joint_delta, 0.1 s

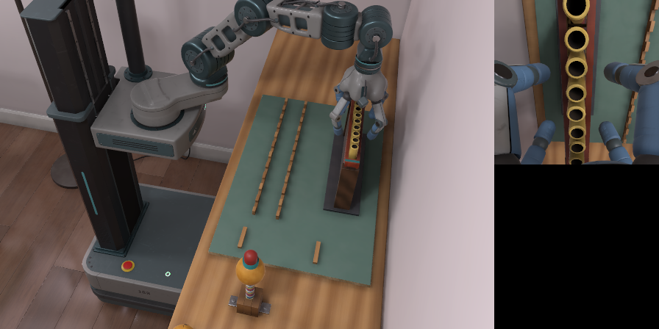R joints -35 62 35 54 -32 91 -130, 622 -75 1025, 1 -2 -100, -71 71 -2, 91, tips 0 -54 157, 56 0 158, 0 56 157, -53 0 158. Torso joints 534. Base. Camera 552 -1054 1877, -14 67 -73, 98 21 1

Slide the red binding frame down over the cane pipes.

R512485491509505500498499t500500500i500500500m500500500r500500500
